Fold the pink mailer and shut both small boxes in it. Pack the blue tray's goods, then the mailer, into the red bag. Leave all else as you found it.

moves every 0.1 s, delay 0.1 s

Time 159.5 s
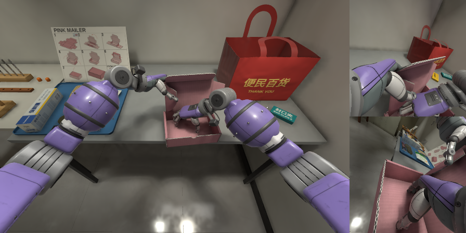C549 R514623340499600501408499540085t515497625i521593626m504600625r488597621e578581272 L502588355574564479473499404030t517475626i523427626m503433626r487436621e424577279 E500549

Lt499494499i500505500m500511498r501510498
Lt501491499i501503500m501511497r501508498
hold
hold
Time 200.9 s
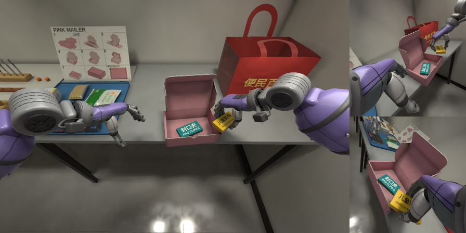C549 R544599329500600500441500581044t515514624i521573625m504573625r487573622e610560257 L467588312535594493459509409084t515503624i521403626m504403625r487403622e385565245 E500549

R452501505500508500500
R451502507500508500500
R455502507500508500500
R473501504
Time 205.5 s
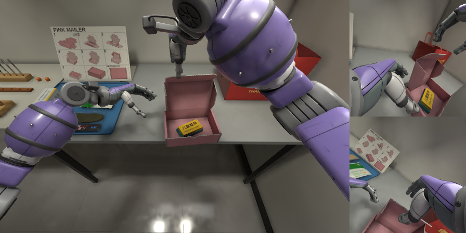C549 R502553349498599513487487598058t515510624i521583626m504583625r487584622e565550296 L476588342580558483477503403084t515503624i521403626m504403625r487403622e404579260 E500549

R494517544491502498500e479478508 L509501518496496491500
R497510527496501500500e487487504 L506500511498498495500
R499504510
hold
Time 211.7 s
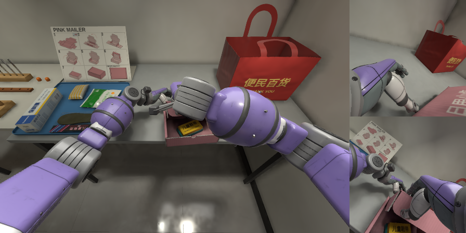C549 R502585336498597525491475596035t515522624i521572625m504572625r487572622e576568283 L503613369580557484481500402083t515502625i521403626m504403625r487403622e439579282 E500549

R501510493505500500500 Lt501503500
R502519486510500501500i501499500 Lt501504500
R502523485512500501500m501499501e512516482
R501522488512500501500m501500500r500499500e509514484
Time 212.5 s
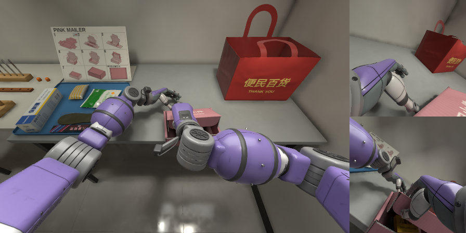C549 R503598328496588548492452587035t515521624i521571625m504571625r487569622e581577274 L503613369580557484481500402084t515502625i521403626m504403625r487403622e440579282 E500549

R501514492509500501500t501505499i500499500 Lt500505499
R501512492508501501500
R501508494505500501500t500504499m500499500
R500503498502500500500 Lt500503499
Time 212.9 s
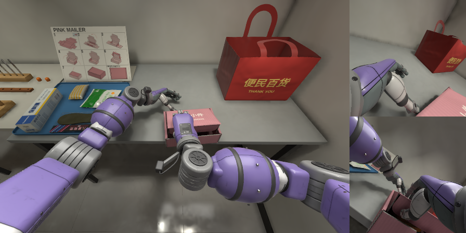C549 R503602325495581558493442581036t515521624i521571625m504572625r487569622e583582268 L503613369580557484481500402086t515505624i521403626m504403625r487403622e440579282 E500549

Rt500506499i500497500
Rt501507499r501498499 Lt500501499
hold
hold
R500501499492500500500t500505500r500499500 Lt500498501
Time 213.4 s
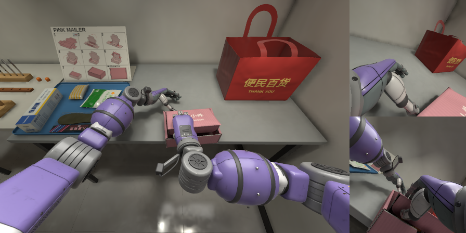C549 R503603325495581559493441580036t515521624i521572626m504572625r488569622e583583267 L503613369580557484481500402087t515506623i521403626m504403625r487403622e439579282 E500549

R500501498484500499500t500502500i500499500m500499500e498492511
R500501496481500498500t500499500i500501500m500501500r500501500
R500502495482500498500t500499500i500501500r500502500
R501503494484500498500t500499500i500502500m500500499r500503500
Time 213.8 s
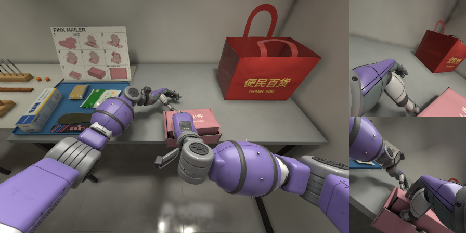C549 R503603323496590543492457590040t515519625i521573626m504574626r488569622e582580270 L503613369580557484481500402085t515504624i521403626m504403625r487403622e439579282 E500549

R501504494486500499500t500498500i500502500m500501500r500503500
R500507495492500499500t500495500i500506500m500504500r500507500
R500510496t500491500i500510500m500510500r500513500
R500512496500500500500i500508499m500510499
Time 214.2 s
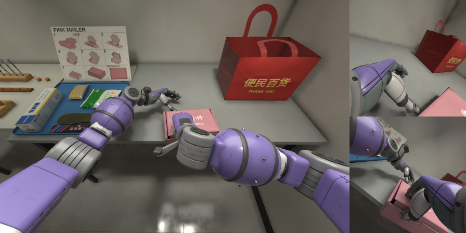C549 R504605320498597525492475596045t515517625i521576626m504578626r488574622e581579272 L503613369580557484481500402085t515504624i521403626m504403625r487403622e439579282 E500549

R501512497501500500500m500509499e504502496
R501510498501500500500
R500507500m500502500
R500505500m500497501
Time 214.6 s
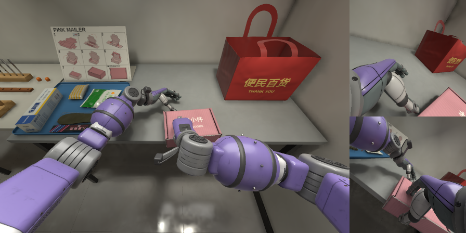C549 R504610319498597526491474596062t515510625i521585625m504589624r488585622e581580271 L503613369580557484481500402085t515504624i521403626m504403625r487403622e439579282 E500549

R500504500m500496501
Ri500499501m500495501
Rm500495501
Rm500494501
Rm500494500
R500502500t500502500i500498500m500496500r500498500
R500491499t500503500i500498500m500494500r500497500
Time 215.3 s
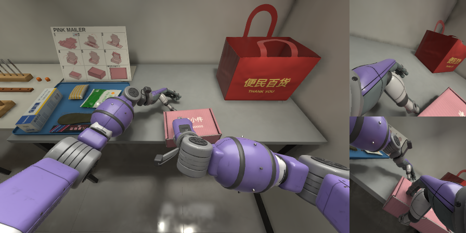C549 R504610319498596527491472596062t515509625i521584626m504588626r488585622e581581270 L503613369580557484481500402085t515504624i521403626m504403625r487403622e439579282 E500549

R502478501m500495500 L502500501
R512467511m500500499 L512500504501497504500
R523465521t500507499i500495499m500499499e519476509 L523502507501494509500
R532465526t500501500i500499500m500499500e526471506 L529502506501492512500
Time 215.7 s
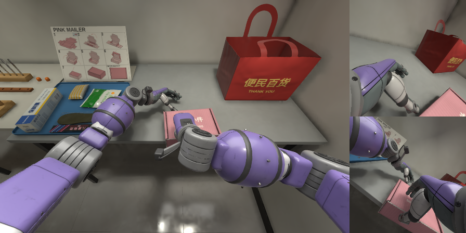C549 R506602321498597526491474596056t515512625i521582626m504583625r488582622e583578272 L505613370579559486482500402085t515504624i521403626m504403625r487403622e441579283 E500549

R535468524t500498500i500501500e528473500 L529502503501491513500
R538471523e530474494 L522501498502493511500
R540474521t500498500 L514500495502496507500
R541474521 L507501492500498503500
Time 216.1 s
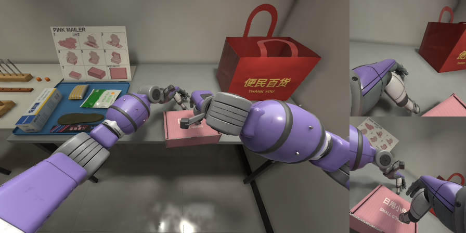C549 R521588331498597526491474596055t515512624i521581625m504582625r488582622e595566273 L516615372569572496494500400085t515504624i521403626m504403625r487403622e444578284 E500549

R541475521 L503500490
R542475522 L501500490
R542475521 L501501490
R543474521 L500501494
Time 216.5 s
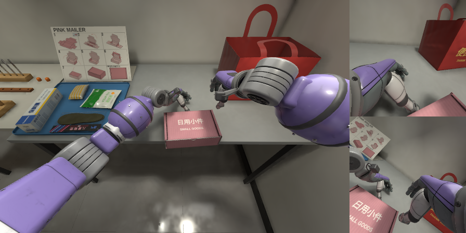C549 R539577340498597526491474596055t515512624i521582625m504582625r488582622e606556267 L518615368567574497496500400084t515503624i521403626m504403625r487403622e443580282 E500549

R542475521e515479489 L499498499
R542474522e513479491 L496488508
R542475522 L491476515
R541476523 L484464513
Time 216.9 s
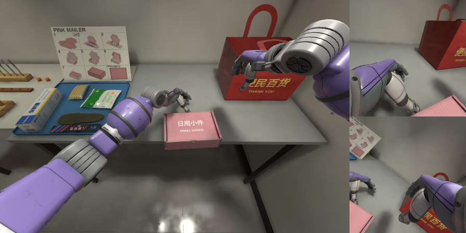C549 R558565350498597526491474596055t515512624i521582625m504582625r488582622e612547262 L518613368567574497496500400085t515503624i521403626m504403625r487403622e442580282 E500549

R541478524501501500500 L476459505
R541480527500502500500 L464466499e468489500
R540482529500503500500 L455479496500500501500
R539484530501503500500 L450490494
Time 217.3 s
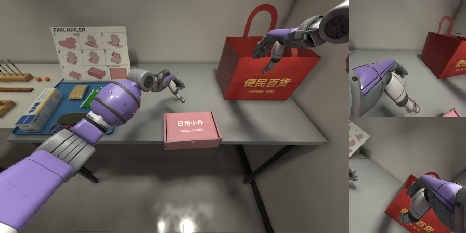C549 R576556360498597525493474596055t515512624i521582625m504582625r488582622e613542263 L507597371567574497496500400085t515503624i521403626m504403625r487403622e434574285 E500549

R541485531501503500500 L447497493
R540485530500504499500 L448500492500500501500
R539485531500504499500 L447500492
R538485531501503499500 L449499492
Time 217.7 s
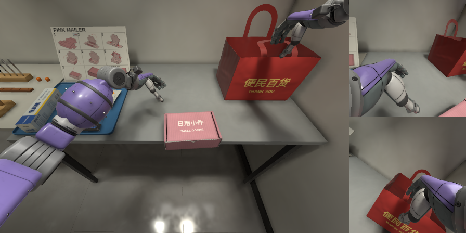C549 R594549373499597525497475597055t515512624i521582625m504582625r488582622e608538271 L484595368565576498496500400085t515503624i521403626m504403625r487403622e418574278 E500549

R537486529501503499500 L449500493
R523491518 L448500493499501501500
R508497507 L447500492
L447500492500500501500
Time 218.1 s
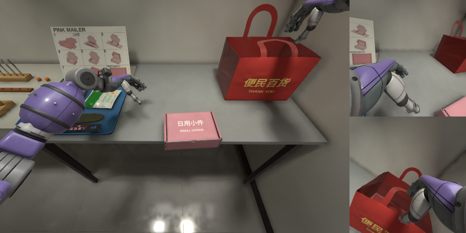C549 R609543384499597526500474597055t515512624i521582625m504582625r488582622e599530281 L461595365565576497496500400085t515503624i521403626m504403625r487403622e407571271 E500549

L448500492e479490486
L447499491500500502500
L447500488500500503500
L451500481499499507500
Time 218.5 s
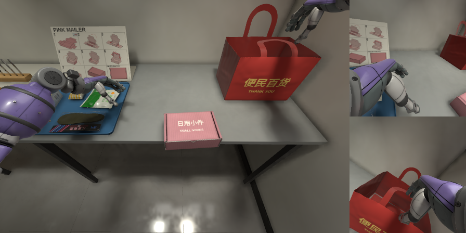C549 R609543385500597526500474597055t515512624i521582625m504582625r488582622e599530281 L438594361563577498496500400085t515503624i521403626m504403625r487403622e397567265 E500549

L457500474499498511500
L462501466500498515500
L467501461500498517500
L469501459499498519500
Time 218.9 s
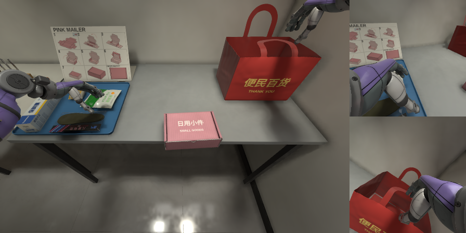C549 R609543385500597526500474597055t515512624i521582625m504582625r488582622e599530281 L418595350551586499499500400085t515503624i521403626m504403625r487403622e387562253 E500549

L470501460499498519500
L470502460499498518500
L469502459499498518500
Re500500500 L470502459499498519500e491420477
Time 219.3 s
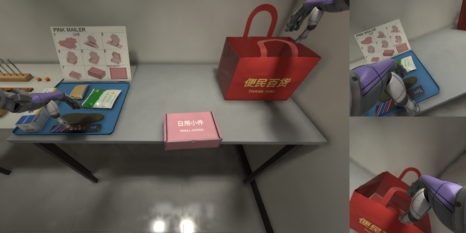C549 R609543385500597526500474597055t515512624i521582625m504582625r488582622e599530281 L403596333524597500502500400085t515503624i521403626m504403625r487403622e375545235 E500549

L473502462499499518500e501425487
L482501475499499511500e504455493
L493500491e502486498
L498500499e500499499
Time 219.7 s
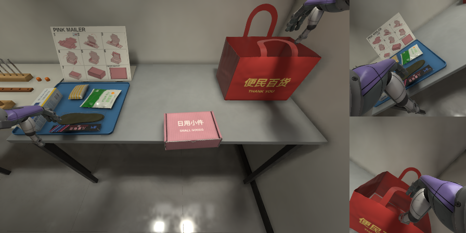C549 R609543385500597526500474597055t515512624i521582625m504582625r488582622e598530281 L391597318500600500505500400085t515503624i521403626m504403625r487403622e374516228 E500549

hold
hold
hold
hold
B503500500
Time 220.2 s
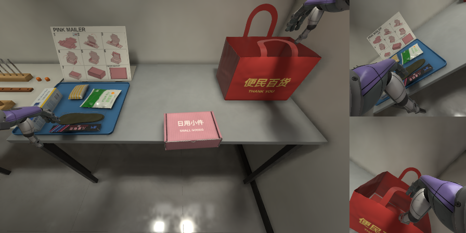C549 R609543385500597526500474597055t515512624i521582625m504582625r488582622e599530281 L391597317500600500505500400085t515503624i521403626m504403625r487403622e374516228 E500549

B514500499
B529500499
B543500499
B552499498
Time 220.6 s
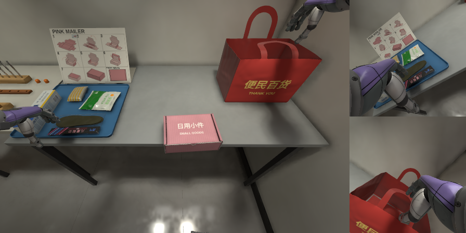C549 R609542385500596527500473596055t515512624i521582625m504582625r488582622e599530283 L391597318500600500505500400085t515503624i521403626m504403625r487403622e374516229 E500549

B554499498
B550500498
B539500499
B525500499
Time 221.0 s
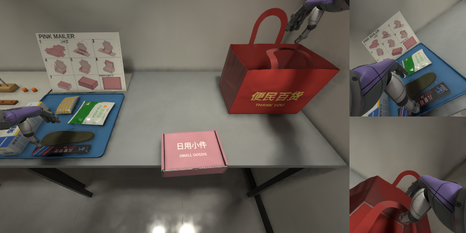C550 R609543385500597526500474597055t515512624i521582625m504582625r488582622e598530281 L391597317500600500505500400085t515503624i521403626m504403625r487403622e374516227 E500549

hold
hold
hold
hold
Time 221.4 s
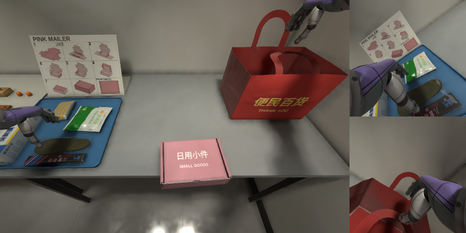C550 R609543385500597526500474597055t515512624i521582625m504582625r488582622e599530281 L391597317500600500505500400085t515503624i521403626m504403625r487403622e374516228 E500549

hold
hold
hold
hold
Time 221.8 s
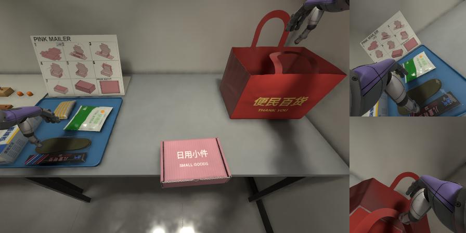C550 R609543385500597526500474597055t515512624i521582625m504582625r488582622e599530281 L391597317500600500505500400085t515503624i521403626m504403625r487403622e374516228 E500549

hold
R500503501
R500514500
R500526501
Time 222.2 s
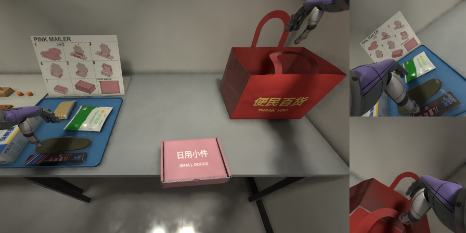C549 R609543385500597526500474597055t515512624i521582625m504582625r488582622e599530281 L391597317500600500505500400085t515503624i521403626m504403625r487403622e374516228 E500549

R500533501
R499534502
R499534501
R499530501
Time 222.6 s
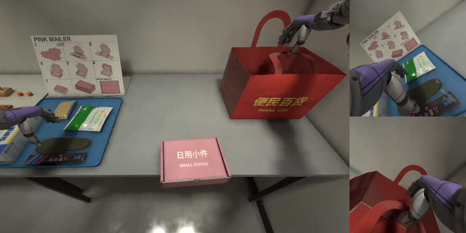C549 R609556385500597526500474597055t515512624i521582625m504582625r488582622e600538279 L391597317500600500505500400085t515503624i521403626m504403625r487403622e374516228 E500549

R500519500
hold
hold
hold
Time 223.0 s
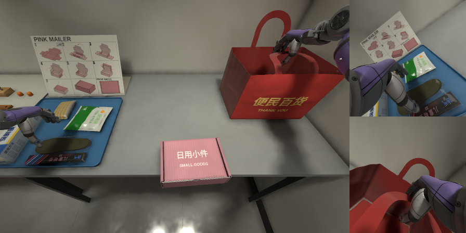C549 R609565385500597526500474597055t515512624i521582625m504582625r488582622e600542278 L391597317500600500505500400085t515503624i521403626m504403625r487403622e374516228 E500549

Rt500503500i500497500m500497500r500497500
Rt500508500i500492500m500492500r500492500
Rt500512500i500488500m500488500r500488500
Rt500511500i500488500m500488500r500487500
Rt500511500i500488500m500488500r500487500
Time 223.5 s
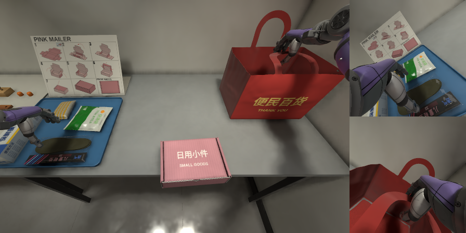C549 R609565385500597526500474597040t515519625i521574626m504574625r488574622e600542278 L391597317500600500505500400085t515503624i521403626m504403625r487403622e374516228 E500549

Rt500510500i500488500m500488500r500488500
Rt500510500i500494500m500495500r500494499
Rt500504500i500495500m500495500r500496499
Rt500502500i500499500m500499500
